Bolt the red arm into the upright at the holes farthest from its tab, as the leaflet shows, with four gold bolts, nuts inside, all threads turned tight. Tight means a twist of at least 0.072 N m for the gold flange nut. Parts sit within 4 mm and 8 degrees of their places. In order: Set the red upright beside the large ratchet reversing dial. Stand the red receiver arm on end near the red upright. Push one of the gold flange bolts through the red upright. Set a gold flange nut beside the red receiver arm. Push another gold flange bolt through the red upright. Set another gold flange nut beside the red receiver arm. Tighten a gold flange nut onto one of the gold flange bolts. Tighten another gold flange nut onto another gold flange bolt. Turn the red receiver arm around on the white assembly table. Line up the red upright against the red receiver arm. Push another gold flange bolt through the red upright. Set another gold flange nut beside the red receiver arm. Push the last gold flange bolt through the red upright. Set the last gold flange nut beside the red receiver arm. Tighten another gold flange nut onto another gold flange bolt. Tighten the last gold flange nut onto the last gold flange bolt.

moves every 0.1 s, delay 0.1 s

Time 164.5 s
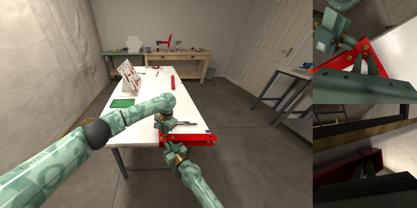C535 R516620347450499587413499450010e576617235 L516615347500600500420500560017e459559302 E500535

L498499500500446500500
L497499499500445499500
L497499499500449499483
L498500500500469500500
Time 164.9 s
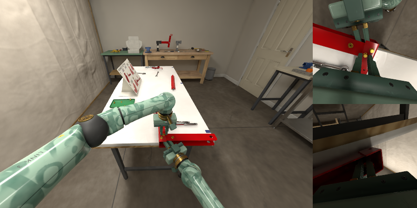C535 R516620347450499587413499450010e576617235 L515614347500600500402500481017e458556303 E500535

L500500499500490500500
hold
hold
hold
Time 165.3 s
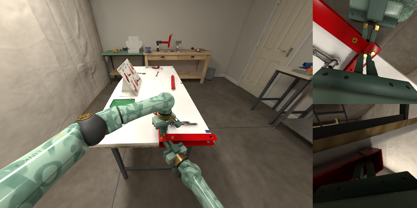C535 R516620347450499587413500450010e576617235 L515614347500600500411500454010e457556304 E500535

L501500500500523500500
L502500500500546500500
L502500500500554500500
L502500499500555501500
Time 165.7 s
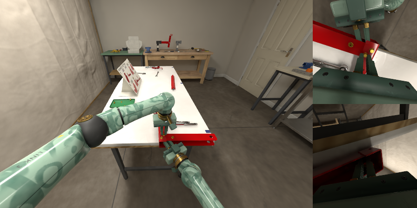C535 R516620347450499587413499450010e576617235 L515614347500600500400500498010e458557303 E500535

L502500499500554501500
L502500498500554500500
L502500498500554500500
L501500497500554500500
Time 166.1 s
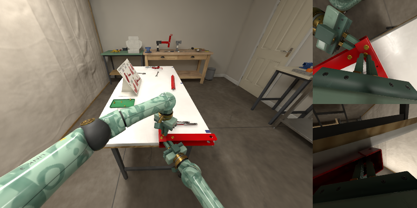C535 R516620346450499587413499450010e576617235 L517614347500600500432500573010e459559302 E500535

L501501497500554500500
L500500497501551500510
L500500498501531500507
L500500499500511500500
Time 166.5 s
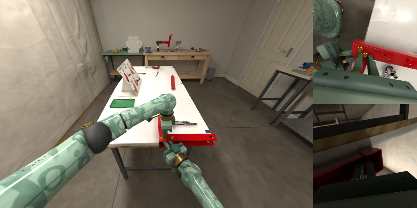C535 R516620347450499587413499450010e576617235 L517615346500600500501500600020e460562302 E500535

L500500499
L500499499500496500500
L500499500500476500500
L500499502500456500500e501492502
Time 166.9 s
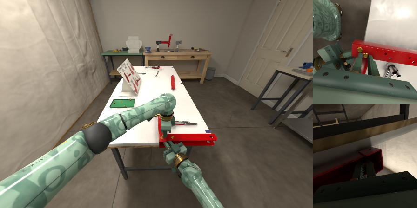C535 R516620347450499587413499450010e576617235 L517615346500600500498500600017e459562301 E500535

L499500502500447500500
L498499502500446500500
L498499502499445500500
L498499502499445500500
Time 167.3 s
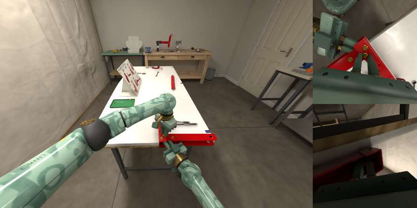C535 R516620347450499587413499450010e576617235 L516615347500600500427500568017e459560302 E500535

L498499501500446500500
L498499500500446500500
L497499499500446500500
L497499499500449500483
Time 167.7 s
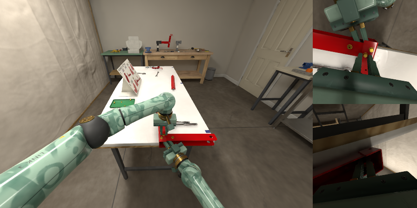C535 R516620347450499587413499450010e576617235 L515615347499600500400499491017e459558303 E500535

L498499499500469500500
L500500500500490500500
L500500500
L500500499500504500500
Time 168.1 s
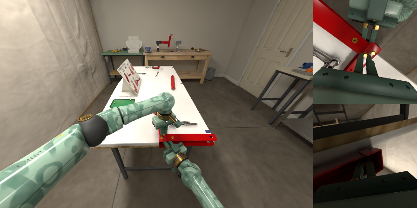C535 R516620347450499587413499450010e576617235 L515615347499600500411499454010e458556303 E500535

L501500500500523500500
L502500500500544500500
L502500499501553500500
L502500499500554500500
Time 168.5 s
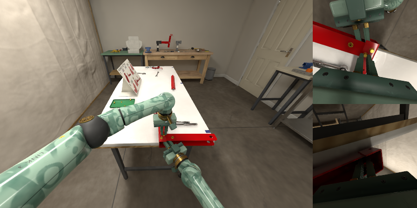C535 R516620347450499587413499450010e576617235 L515615347500600500400500498010e458558303 E500535

L502500498500554500500
L502500498500554500500e501502500
L502500498500554500500
L501500497500554500500
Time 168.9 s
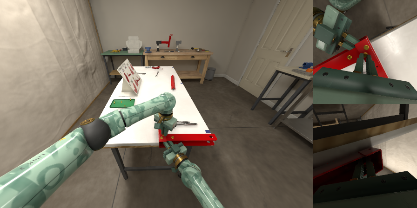C535 R515620346450499587413499450010e576617235 L516615347500600500431500573010e459559302 E500535

L501500497501555500500
L500500497500551501510
L500500498500531501507
hold
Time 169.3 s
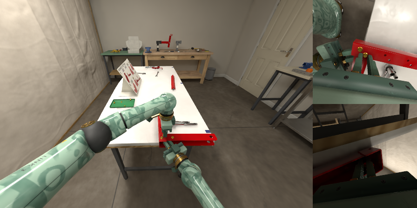C535 R516620347450499587413500450010e576617235 L517615346500600500501500600020e460561302 E500535

L500500499500501500500
L500499499500496500500
L500499501500477500500
L500499502500456500500
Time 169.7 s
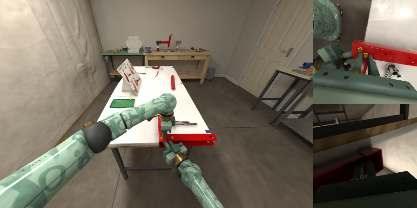C535 R516620347450499587413499450010e576617235 L517615345500600500498500600017e460562302 E500535

L499499502500447500500
L498499502500445500500
L498500501500445500500
L498499501500446500500
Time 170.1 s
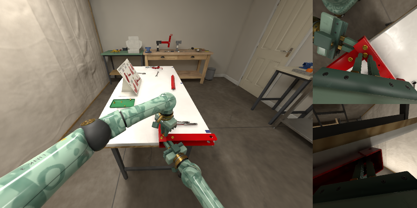C535 R516620347450499587413499450010e576617235 L516615347500600500427500568017e460560302 E500535

L498499501500446500500
L497499500500445499500
L497499500500445499500
L497499500500449500483e496492502
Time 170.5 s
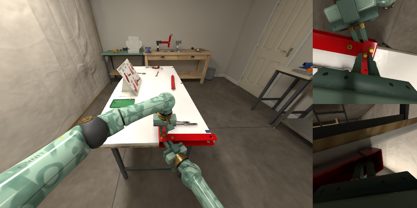C535 R516620347450499587413499450010e576617235 L515615347500600500400500491017e458558303 E500535

L499499499500469500500
L500499499500490500500
hold
hold
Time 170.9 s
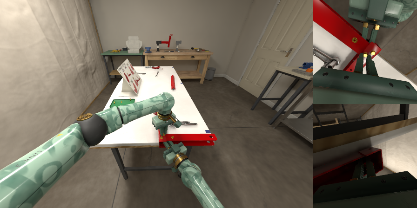C535 R516620347450499587413499450010e576617235 L515615347500600500411500454010e457556303 E500535

hold
L501500499500523500500
L502500499500547500500
L503500499500554500500
L502500499500554500500
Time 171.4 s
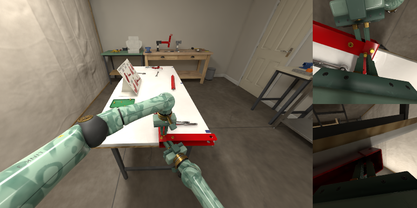C535 R516620346450499587413499450010e576617235 L515615347500600500400500498010e458557303 E500535

L502500498500555500500
L502500498500555501500
L501500497500555501500
L501500497500554500500
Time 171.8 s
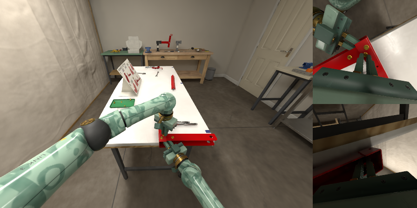C535 R516620346450499587413499450010e576617235 L517615347500600500432500573010e459560302 E500535

L500500497500554500500
L500500497500550501510
L499500498500531501507
L500500499500511500500
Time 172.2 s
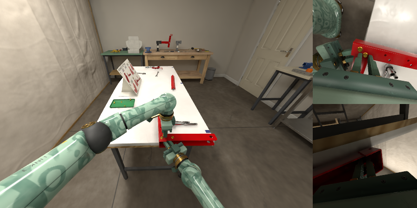C535 R516620347450499587413499450010e576617235 L517615346500600500501500600020e460562302 E500535

hold
L500499499500496500500
L500499500500476500500
L499499502500456500500
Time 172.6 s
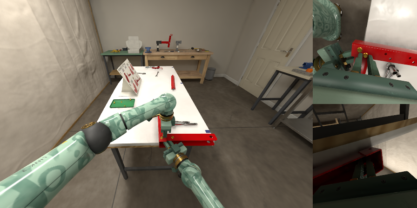C535 R516620347450499587413499450010e576617235 L517615346500600500498500600017e460562301 E500535

L499500502500447500500
L499500502500445500500
L498499502500445500500e498491503
L498499501500445500500
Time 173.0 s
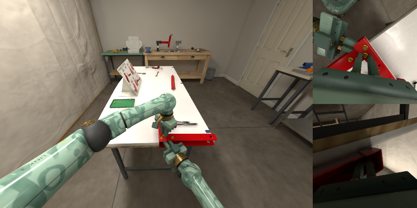C535 R516620347450499587413499450010e576617235 L517615347500600500427500568017e460561302 E500535

L497499501500445500500
L497499500499446499500
L497499499500446499500
L498499499500450500483
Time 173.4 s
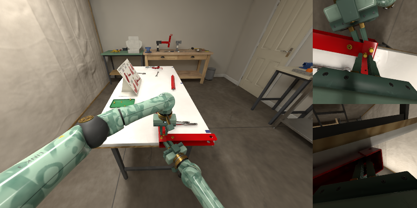C535 R516620347450499587413499450010e576617235 L515615347500600500400500491017e458557303 E500535

L499499499500469500500
L500499499500489500500
hold
L500500500500504500500
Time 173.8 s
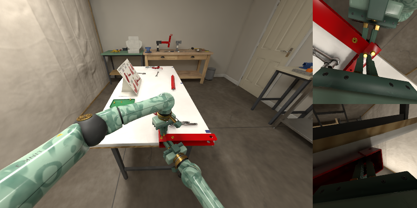C535 R516620347450499587413499450010e576617235 L515615347500600500411500454010e457556303 E500535

L501500500500524500500
L502500500500545500500
L502500499500553500500
L502500499500554500500
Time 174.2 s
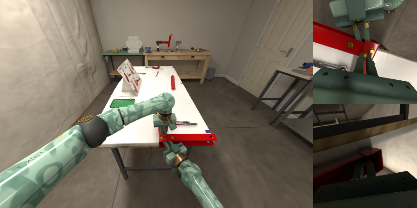C535 R516620347450499587413499450010e576617235 L515615347500600500400500498010e458557303 E500535

L502500499500554500500
L502500498500554501500
L502500497501555501500
L501500497500555500500
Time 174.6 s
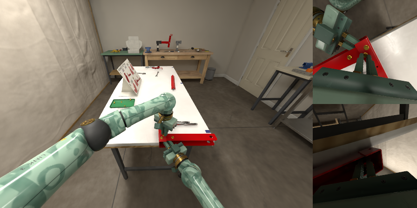C535 R516620347450499587413499450010e576617235 L517615347500600500431500573010e459560302 E500535

L500500497500555500500
L500500497500550501510
L500500498500531501507
hold
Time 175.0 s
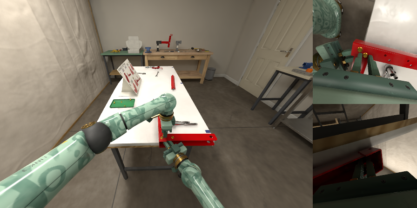C535 R516620347450499587413500450010e576617235 L517615346500600500501500600020e460562301 E500535

hold
L500500499500496500500
L500499500500477500500
L499499502500456500500
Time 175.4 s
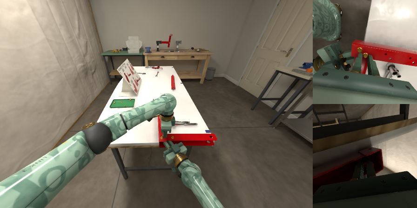C535 R516620347450499587413499450010e576617235 L517615346500600500498500600017e460562301 E500535

L499499502500447500500
L499499502500445500500e498492503
L498499502500446500500
L498500501500446500500
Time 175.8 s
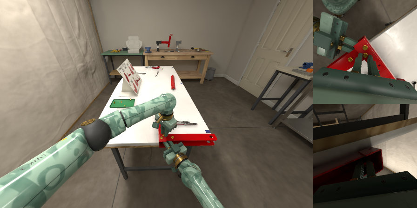C535 R516620346450499587413499450010e576617235 L516615347499600500427500568017e460560302 E500535

L498499501500445499500
L497499500500445499500
L497499499500446500500
L498499499500449500483
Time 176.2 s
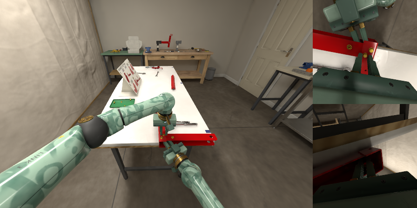C535 R516620346450499587413499450010e576617235 L515615347500600500400500491017e458558303 E500535

L499499499500469500500
L499499500500490500500
hold
hold
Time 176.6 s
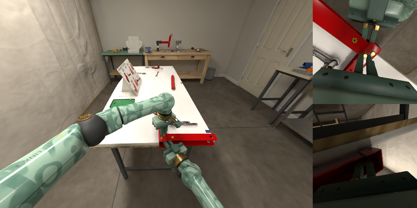C535 R516620346450499587413499450010e576617235 L515615347500600500411500454010e457556303 E500535

L500500499
L500500499500500500500
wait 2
L501500500500523500500
L502500500500547500500
L502500500500554500500
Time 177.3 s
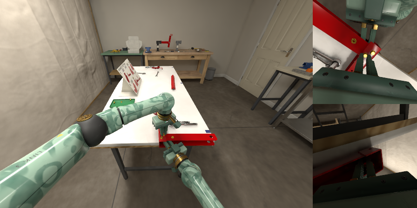C535 R516620346450499587413499450010e576617235 L515615347500600500405500468010e457557303 E500535

L502500499500554500500
L502500499500554500500
L502500498500554501500
L502500498500555501500
